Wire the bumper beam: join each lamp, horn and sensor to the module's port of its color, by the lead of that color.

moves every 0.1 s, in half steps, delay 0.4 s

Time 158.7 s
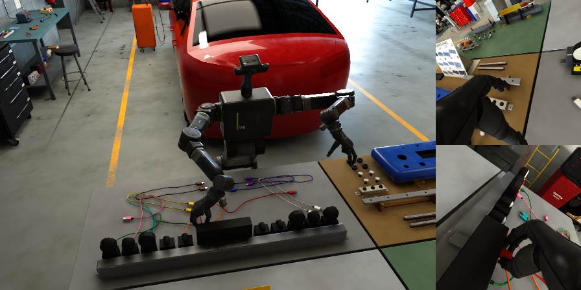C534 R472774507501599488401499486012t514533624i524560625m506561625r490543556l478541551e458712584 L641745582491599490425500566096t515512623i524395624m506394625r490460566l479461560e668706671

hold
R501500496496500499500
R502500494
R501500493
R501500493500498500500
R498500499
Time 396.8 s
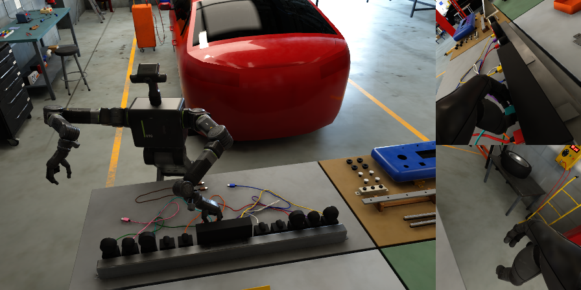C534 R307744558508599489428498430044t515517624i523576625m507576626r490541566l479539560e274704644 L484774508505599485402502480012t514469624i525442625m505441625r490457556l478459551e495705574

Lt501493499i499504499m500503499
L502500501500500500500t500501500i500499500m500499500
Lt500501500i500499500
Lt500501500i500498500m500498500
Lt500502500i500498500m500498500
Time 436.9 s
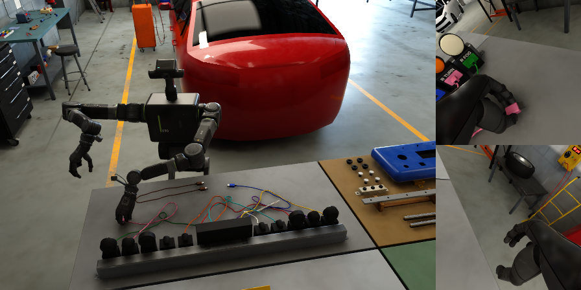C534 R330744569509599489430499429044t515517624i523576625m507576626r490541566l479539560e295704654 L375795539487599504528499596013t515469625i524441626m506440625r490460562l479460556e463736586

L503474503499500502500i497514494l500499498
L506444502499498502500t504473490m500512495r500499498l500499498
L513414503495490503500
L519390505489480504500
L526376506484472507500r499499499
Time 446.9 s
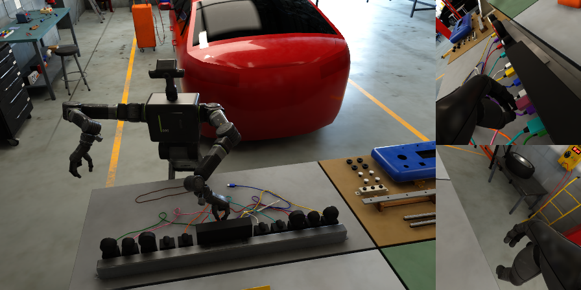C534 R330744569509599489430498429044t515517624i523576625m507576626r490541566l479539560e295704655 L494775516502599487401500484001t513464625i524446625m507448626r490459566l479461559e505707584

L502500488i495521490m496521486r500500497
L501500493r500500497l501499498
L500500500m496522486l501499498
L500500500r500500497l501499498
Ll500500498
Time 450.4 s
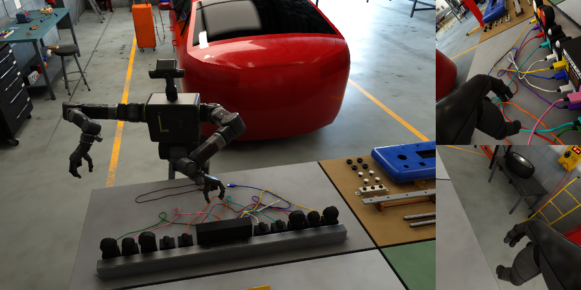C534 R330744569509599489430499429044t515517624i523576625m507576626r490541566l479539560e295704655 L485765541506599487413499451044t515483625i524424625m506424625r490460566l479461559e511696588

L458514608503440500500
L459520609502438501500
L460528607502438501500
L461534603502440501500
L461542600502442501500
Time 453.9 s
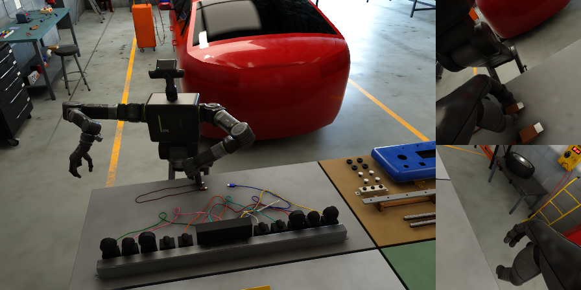C534 R330744569509599489430498429044t515517624i523576625m507576626r490541566l479539560e295704655 L463795606514599502515499401015t515470625i524440626m506440625r490460566l479461559e522711590

hold
Lr500500497l500500498
L501500498t502482493i499509497m500508497r500500497l500500498
L501492498t503474490i498513496m500511496l500500498
L501474498t503474489i498514495m500512495r499499498l500499498
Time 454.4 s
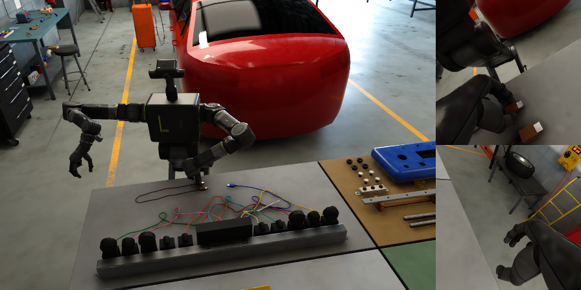C534 R330744569509599489430498429044t515517624i523576625m507576626r490541566l479539560e295704655 L463795606514599502515499401014t515468624i524439625m506439624r490460562l479461556e522711590

L503448500498502499500m499512495r499499498
L504420498495508496500l500499499
L507394495491518492500r500499498l500499499
L509380492488526490500
L509370489482532488500
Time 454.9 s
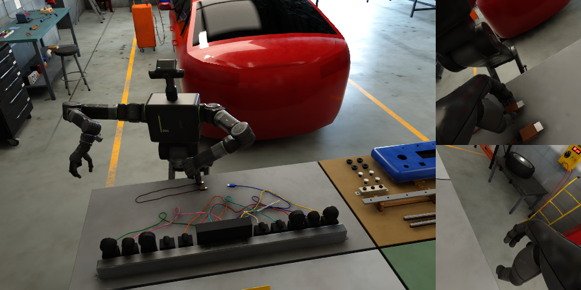C534 R330744569509599489430499429044t515517624i523576625m507576626r490541566l479539560e295704655 L463792605514599501515499401012t515467624i524440625m507439625r490459558l479460553e523708591

L510366488479534485500t503475490r500498499e480406525
L512368489477536486500e479408532
L513366487479538488500e487416538
L515366489478536489500e490426544
L518374481478536489500e496426551
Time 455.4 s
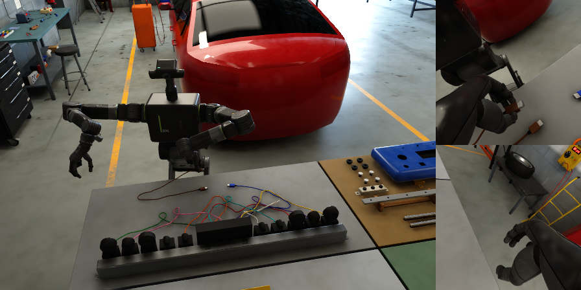C534 R330744569509599489430498429044t515517624i523576625m507576626r490541566l479539560e295704655 L465766603520597489498489401012t515467624i524440625m506439625r490458556l478459551e522693594

L524388471479536491500e498422566
L535416451486536491500e500432565
L551448426493534489500e506454552
L565476406499532486500e506472536
L573492389501534486500e507492516
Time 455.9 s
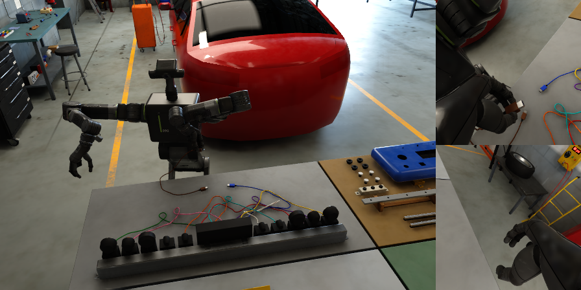C534 R330744569509599489430499429044t515517624i523576625m507576626r490541566l479539560e295704655 L468732598521590462464471411012t515467624i524440625m506439625r490457556l478459551e519671605

L576500384503534484500e517514496
L574504385501534483500e520528483
L571518390503534487500e519536477
L560538399508534491500e519540474
L548566410517534496500e514546465
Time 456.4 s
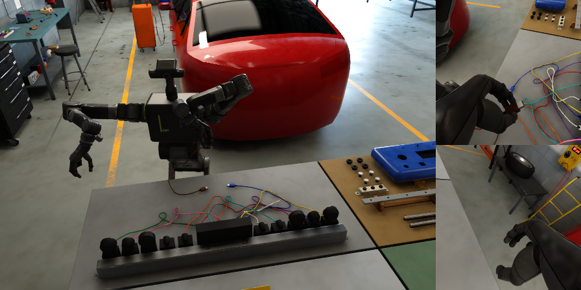C534 R330744569509599489430498429044t515517624i523576625m507576626r490541566l479539560e295704655 L481719578516586452436472429012t515467624i524440625m506439625r490457556l478459551e521661617

L535592420524536499500
L528612425528536500500
L524620427530536499500
L523620428531534497500
L521618431529532496500
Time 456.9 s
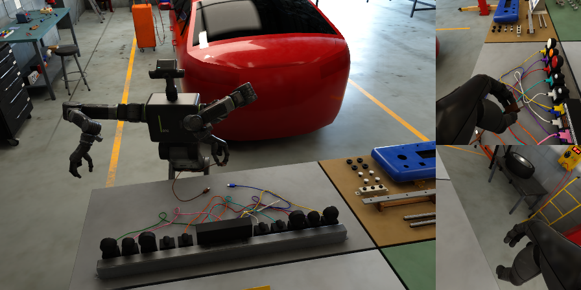C534 R330744569509599489430498429044t515517624i523576625m507576626r490541566l479539560e295704655 L496725551510588454415483450012t515467624i524440625m506439625r490457556l478459551e526670611

L518610434522528495500
L514600439515520497500e471580453
L512580448507510501500e478574464
L510562456
L508542468500502503500
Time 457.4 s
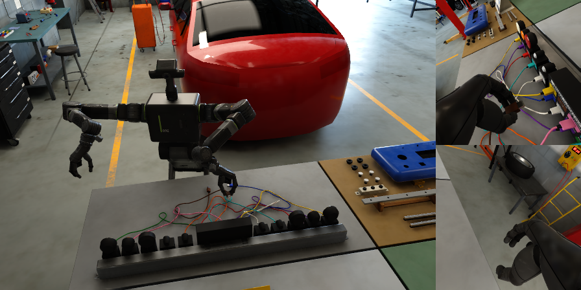C534 R330744569508599489430498429044t515517624i523576625m507576626r490541566l479539560e295704655 L502755533501598479403495475012t515467624i524440625m506439625r490457556l478459551e522686597

L504522480
L503508490499500502500
hold
hold
hold
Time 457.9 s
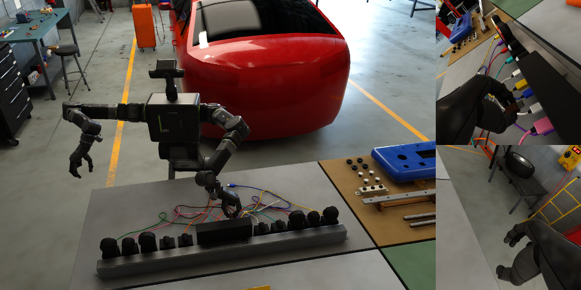C534 R330744569508599489430498429044t515517624i523576625m507576626r490541566l479539560e295704655 L505773519500599487401498484012t515467624i524440625m506439625r490457556l478459551e515701588

L503500497
L503500490
L504498483
L504496480498502499500
L503496481
L503498484
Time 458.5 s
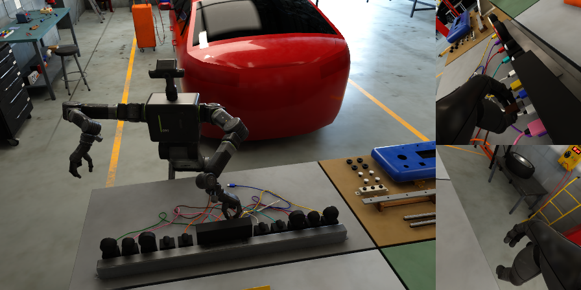C534 R330744569509599489430498429044t515517624i523576625m507576626r490541566l479539560e295704655 L505775518499599486401497484012t515467624i524440625m506439625r490457556l478459551e514703587

L503500490
L504498493
hold
L502500494
hold
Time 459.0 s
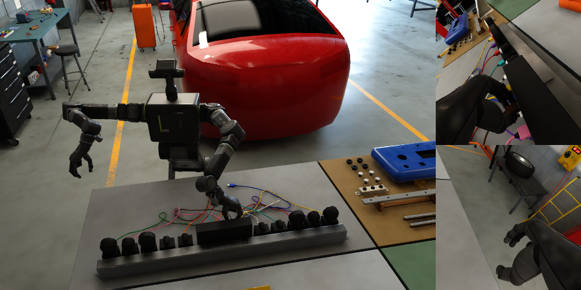C534 R330744569509599489430498429044t515517624i523576625m507576626r490541566l479539560e295704655 L505775512500599486401498485012t515467624i524440625m506439625r490457556l478459551e510705586

hold
hold
hold
L501500496497500500500
L501500493494500501500t505475491i497514495m500513494
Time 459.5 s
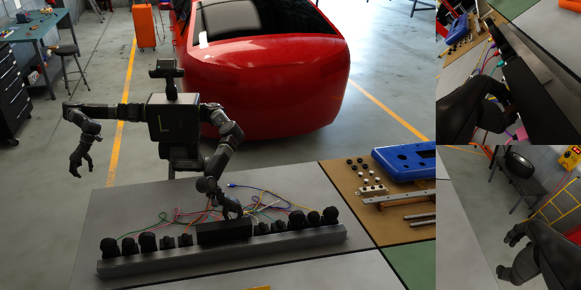C534 R330744569509599489430498429044t515517624i523576625m507576626r490541566l479539560e295704655 L506775512500599486401498485012t514467624i524440625m506439625r490457556l478459551e509706585

hold
L501500493500500500500
L501500496
L500500500502500501500
hold
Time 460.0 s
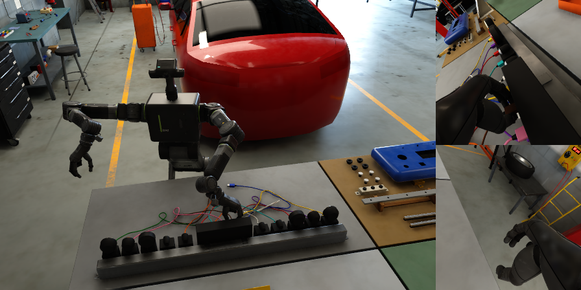C534 R330744569509599489430498429044t515517624i523576625m507576626r490541566l479539560e295704655 L506774512500599484401498484012t515467624i523440625m506440625r490457556l478459551e509706585

hold
hold
Lt503480493i499510496m499509496
Lt501493498i500504499m499503499
Lt500501500i500499500m500499500
Lt500501500
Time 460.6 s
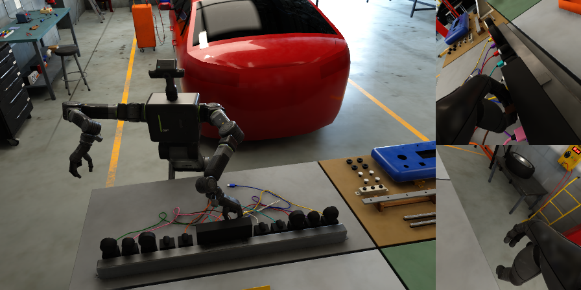C534 R330744569509599489430498429044t515517624i523576625m507576626r490541566l479539560e295704655 L506775511500599486401498484013t515468624i523440625m507440625r490457556l478459551e508706585

Lt500501500i499498500m501498500
Lt500502500i500498500m500497500
Lt500504500i500496500m500495500
Li500496500m500495500
Li500498500m501495501
L506498502m501495501
L506498505i500501500m501495501
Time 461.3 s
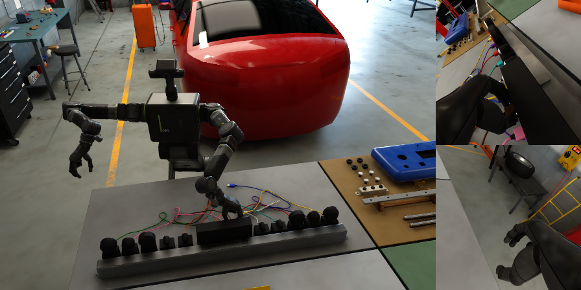C534 R330744569509599489430499429044t515517624i523576625m507576626r490541566l479539560e295704655 L505775511500599485401497484018t515470625i523437625m507438624r490457556l478459551e508706585

L505498509
L503500518501500498500m501494501
L501502530
L501502537m500496501
L498500534500500500500m499502500r500501502l500501503
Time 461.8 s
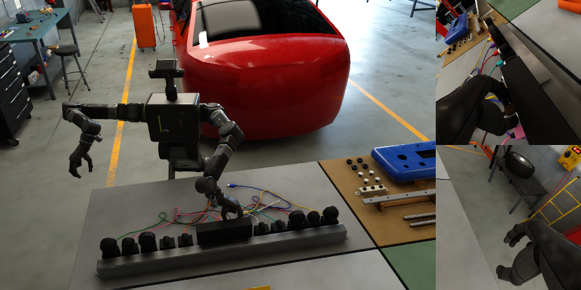C534 R330744569509599489430499429044t515517624i523576625m507576626r490541566l479539560e295704655 L505775511500599485401497484023t515473625i523434625m507436624r490457556l478459551e508706585

L497500529501500498500i500499500m499503500r500502506
L497498516t500499500m499503500r500502504
Li501499500r500503504l501502503
L502498501500500500500r500502504l501502503
Ll501501503
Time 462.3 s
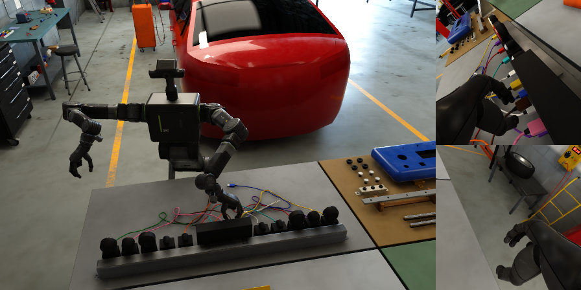C534 R330744569509599489430498429044t515517624i523576625m507576626r490541566l479539560e295704655 L505775519501599486401499484025t515473625i523435625m507432625r490458557l478459553e514703587

hold
Lr500500502l500500502
Lr500499501
L502498504r500499501
Lr500499501l500500501
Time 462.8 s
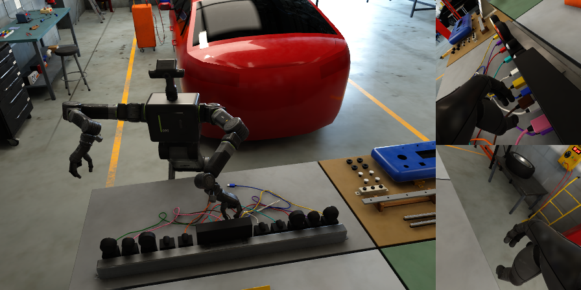C534 R330744569509599489430499429044t515517624i523576625m507576626r490541566l479539560e295704655 L504775520502599486401499485024t515473625i524434625m507434625r490461564l479461557e514702588

hold
L502498501
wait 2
L500498500t500494500i500505500m500505500
hold
L497498500t500494500i500505500
L497498500t500494500i500506500m500505500
L498496499t500495500i500505500m500505500
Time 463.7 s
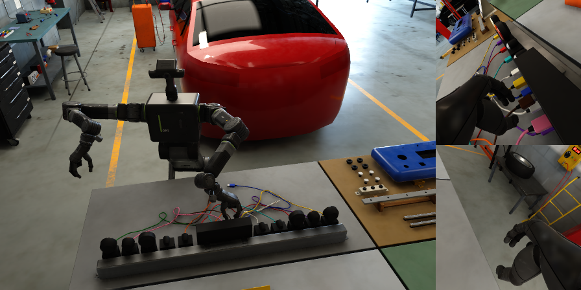C534 R330744569509599489430498429044t515517624i523576625m507576626r490541566l479539560e295704655 L504775520502599486401499484024t515472625i524434625m507434625r490460566l478461559e514702588

Lt500495500i500506500m500505500
Lt500494500i500506500m500505500
L503498500t500494500i500506500m500505500
L504500495t500493499i499501499m500505500
L506500492t500492499m500505500
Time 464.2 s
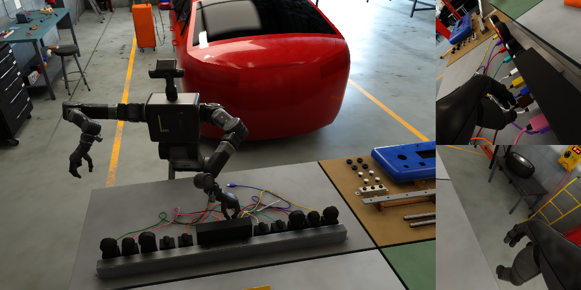C534 R330744569509599489430498429044t515517624i523576625m507576626r490541566l479539560e295704655 L504775519502599486401499484006t515463625i524443626m507442625r490460566l478461559e514703587

L506498487t501496499m499506500
L507496482t501496498i500502499m499505499
L507496479t504481493i498509497m499508495r500500499l501499499
L505494475t506466484i497516494m499513491r500500497l501500497
L504496477t508456476i496520491m498518488
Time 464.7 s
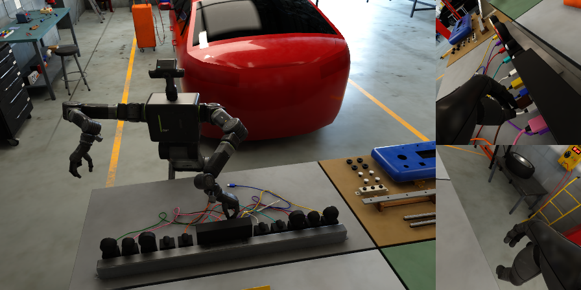C534 R330744569509599489430498429044t515517624i523576625m507576626r490541566l479539560e295704655 L504775518502599487401499485001t513461626i524444626m507447626r490460566l478461559e513703587

L501498483r500500497l501500497
Lr500500497l501500497
L500498490
L501500498r500500497l500500498
L502502504r500500497l500500498
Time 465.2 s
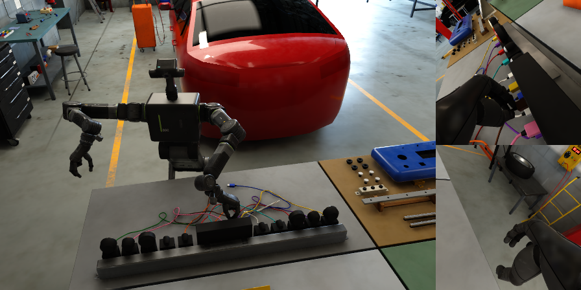C534 R330744569509599489430498429044t515517624i523576625m507576626r490541566l479539560e295704655 L505774516502599488401500484000t511461625i523446625m505449625r490460563l479461557e510704586

hold
Lr499499498l500499498
hold
L500500500r499499498
Lr500499499l500499499
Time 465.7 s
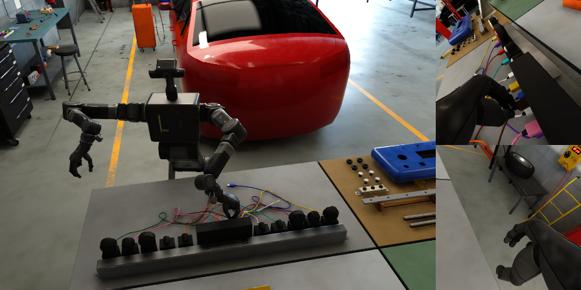C534 R330744569509599489430498429044t515517624i523576625m507576626r490541566l479539560e295704655 L505774517502599487401500484000t511460625i523446625m506449625r491460559l479461553e512704586

R510500503500496500500t500497500i500503500m500503499 Lt508463481i497516493m499515491r500499500l500499500
R523502506500488500500 Lt505486493i500501498m500499497r500500502l500500502
R548508511500474500500 Lt504513499i502483500m501481499r500501506l500501505
R574514517500458500500 L501500498t504523499i501481500m501476500l501502507
R594520521500448500500 Lt503527500i501478500m500475501
R603520523500442500500 L503498500t501516500i499488500m500488501r500500502l500500504
R607520524500440500500e508488481 L501488506t500505500i499495500m500497500r500500502
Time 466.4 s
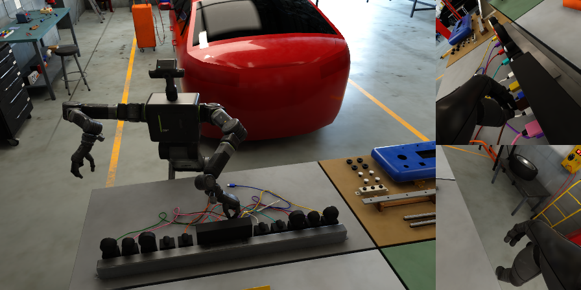C534 R333745570509599490434498425049t515515624i523579625m507579625r490541566l479539560e295704655 L505775517502599487401499484000t512460624i524445625m506447624r490459558l478459553e512704587

R609522525498440499500 L501474514r500500502l500500501
R609522525498440499500 L500456528500504500500m500502500r500500502
R609522525500440500500 L500442544500508500500t500499500m500501500
R607520524500440500500 L502438557500520500500i500501500
R607522524500440497500e528484441 L509446562500534500500e568448553
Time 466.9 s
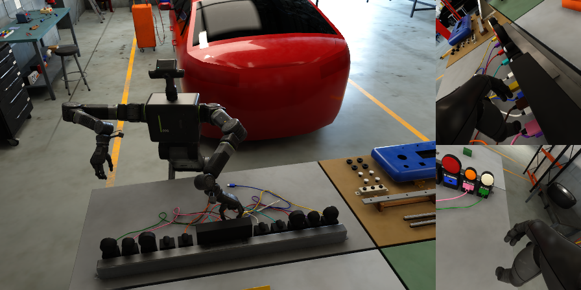C534 R358751575512599496477499403050t515514624i523579625m507579625r490541566l479539560e296704652 L505773517502599486401500485046t515484624i524423625m506422625r490460564l478461560e512703587

R609522522500440497500e534484434 L514456561502546501500
R609522522500440500500e543484426 L517464561502554501500e587484567
R609524522500440500500e549488421 L518468557502556501500e591506572
R609522522500440497500e558492421 L519468555500558500500
R606522523500442497500 L518466557500558500500
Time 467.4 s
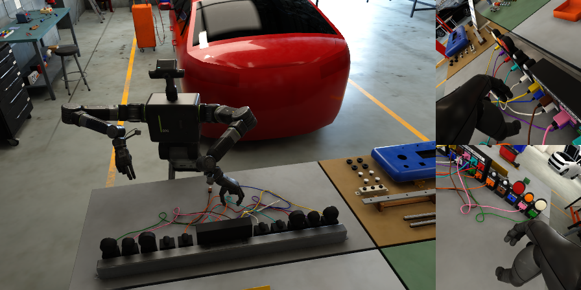C534 R386757581513599502531498405050t515514624i523579625m507579625r490541566l479539560e301700640 L505760529499599486400500503044t516483624i524424625m506424625r490460566l478461560e524692595

R599520522498446499500 L515466557500558500500e578532585
R583518519500454500500 L515468554502556501500e572548583
R559512513500466500500 L516468552502552501500
R533504507500480497500 L514472543500544500500
R512502505500492497500 L507480532500532500500
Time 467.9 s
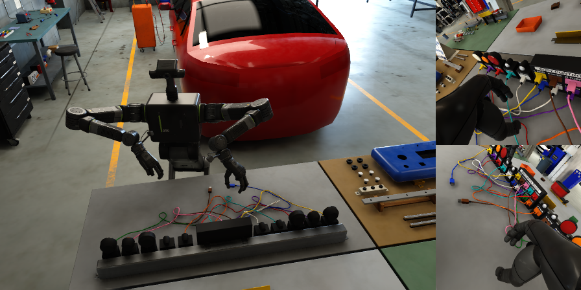C534 R414763587510599509575499434050t515514624i523579625m507579625r490541566l479539560e315697619 L510751544492599488415500552044t516483624i524424625m506424625r490460566l478461560e546691615

L500486518500518500500
L498494509500508500500
L499498502
hold
R499498502
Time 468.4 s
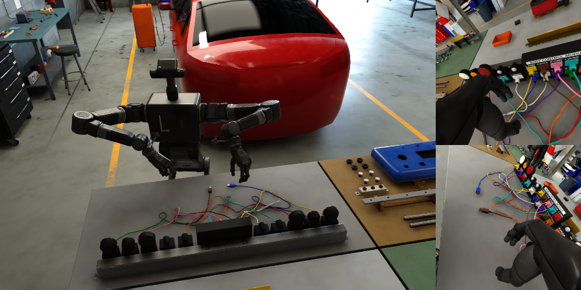C534 R426766589508599511588498452050t515514624i523579625m507579625r490541566l479539560e325698609 L514745555488599492441499581044t516483624i524424625m506424625r490460566l478461560e560702634

hold
hold
R494498501 L495498503
R493498502 L493498502
hold
R496498502
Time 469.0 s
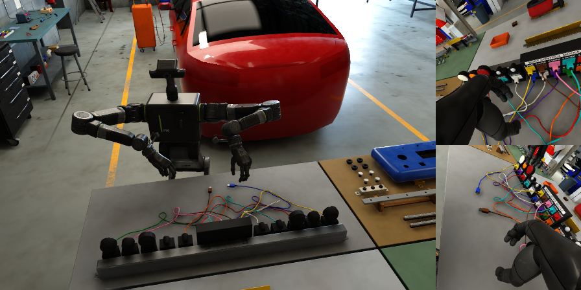C534 R426766589508599511588498452050t515514624i523579625m507579625r490541566l479539560e325698609 L514745555488599492442499582044t516483624i524424625m506424625r490460566l478461560e561703635

hold
hold
hold
B501501506
B503504519
B505507534
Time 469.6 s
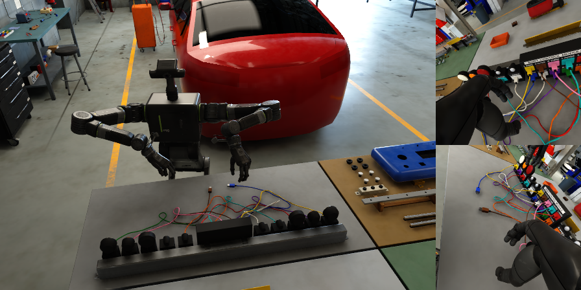C534 R425766589508599511588498452050t515514624i523579625m507579625r490541566l479539560e325698609 L513745555488599492442499582044t516483624i524424625m506424625r490460566l478461560e561703635

B508510548
B509513558
B510514566
B511515570
B511515571
